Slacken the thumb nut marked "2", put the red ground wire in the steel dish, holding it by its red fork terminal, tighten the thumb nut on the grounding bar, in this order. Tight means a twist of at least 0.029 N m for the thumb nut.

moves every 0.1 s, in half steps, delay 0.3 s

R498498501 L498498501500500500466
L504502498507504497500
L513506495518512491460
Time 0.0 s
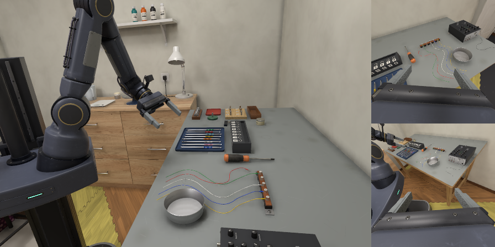C520 R396550304564556553557511419110e318476326 L481566446567557453436513424110e434466435

L527510487534524484460
L540516482550536475460
L552522474565548469460
L558526472573554466460
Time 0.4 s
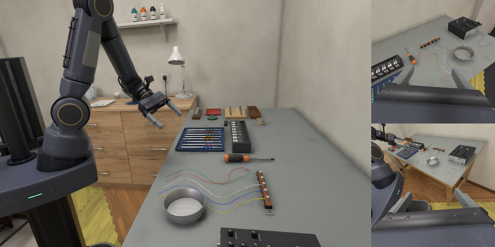C520 R396550304564556553557511419110e318476326 L484568444567559454431526432083e433465435

L563526470577558466468
L563526470578562468500
L563528470577564473500
L563528470577566477500
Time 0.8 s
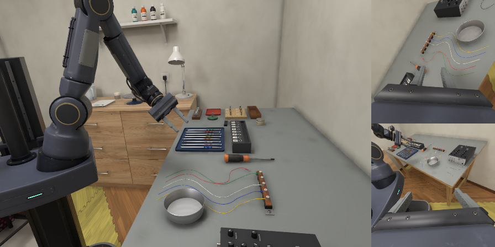C520 R396550304564556553557511419110e318476326 L497573438565565461426565485026e434466434

L563526468577568482500
L563526468576574484500
L563526470573576490500
L563526470569576494500
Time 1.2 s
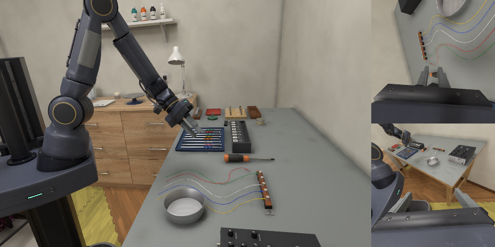C520 R396550304564556553557511419110e318476326 L511579432560574470447565555023e440468434

L563526470563578496500
L560526471556578501500
L558524472554578504500
L560524471553584509500
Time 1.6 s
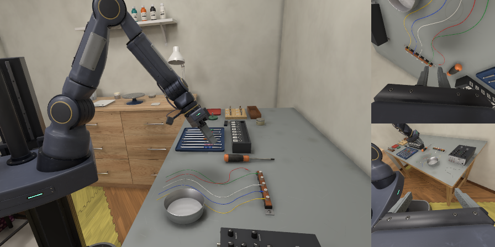C520 R396550304564556553557511419110e318476326 L524585425550584478495528596023e449473430

L561526471548590511500
L563528470543594515500
L563528470537594517500
L563528470530596520500
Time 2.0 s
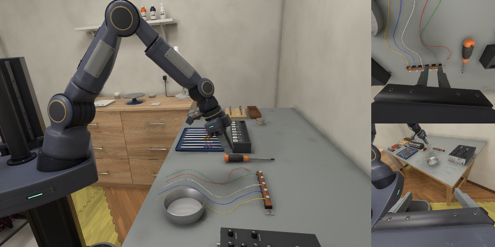C520 R396550304564556553557511419110e318476326 L538591418534593486553494585023e462482419

L561526471524594523500
L555520476522582521500
L543514478516566517500
L528508484511544511500
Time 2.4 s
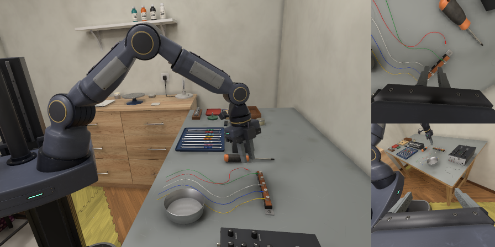C520 R396550304564556553557511419110e318476327 L551597412511599493595491529023e476500413

L514504492506526504500
L505500496
L500498500500502500500
hold
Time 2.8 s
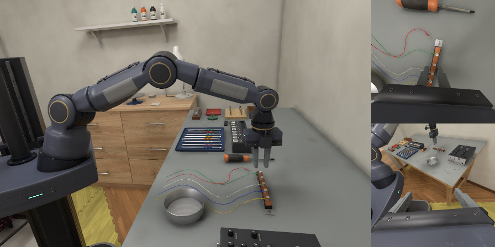C520 R396550304564556553557511419110e317476327 L558600408500600500600500493023e483516411

hold
L500512500
L500528500
L500540500
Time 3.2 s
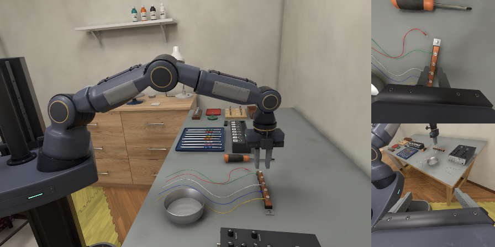C520 R396550304563556553557511419110e318476327 L558600408500600500600500492023e484517411

L500538500
L498530501
L496520500500500500478
L497508499
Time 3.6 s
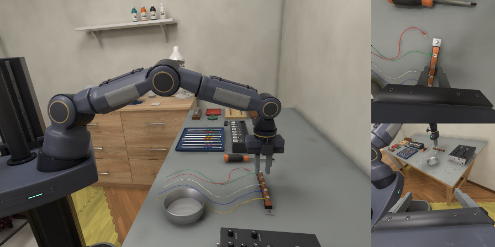C520 R396550304563556553557511419110e318476327 L559607408500600500600500492023e485522411

L498502501
hold
hold
hold
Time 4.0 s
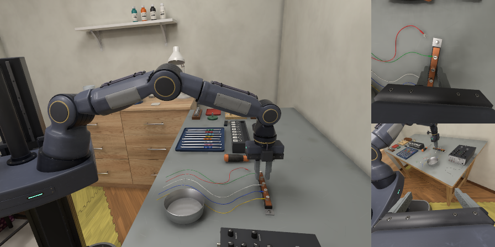C520 R396550304563556553557511419110e318476327 L559611408500600500600500492011e486524411

L498498501499496498500
L498498501499476498500
L498498501500452500500
L498498501500422500500
L498498501500398500500
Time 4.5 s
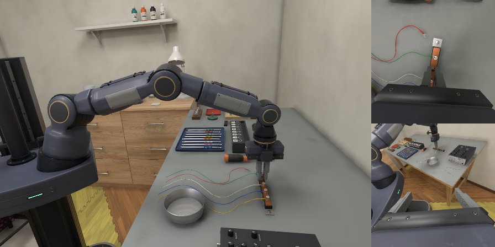C520 R396550304564556553557511419110e318476327 L559611408500600500600500494009e486524411

L498498501500386500500e499508481
L498498501500386500500
L498498501502382499500
L498498501500384500500
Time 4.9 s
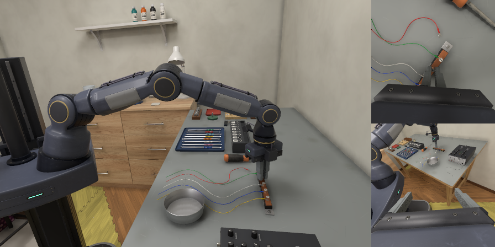C520 R396550304563556553557511419110e318476327 L559611408500600500585500552009e485524409

L498498501500382500500
L498498501500386500500
L497498499500382500500
L497498499500382500500
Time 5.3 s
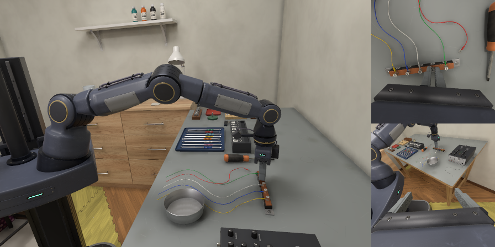C520 R396550304563556553557511419110e318476326 L559611408500600500518500598009e485525406

L497498499500384500500
L497498499500382500500
L497498499499384498500
L497498499499390498500
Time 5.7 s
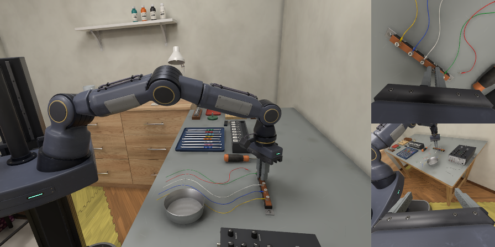C520 R396550304563556553557511419110e318476326 L559611408500600500439500579009e485526404

L497498499500408500500e499510487
L497498499500432500511
L497498499500462500500
hold
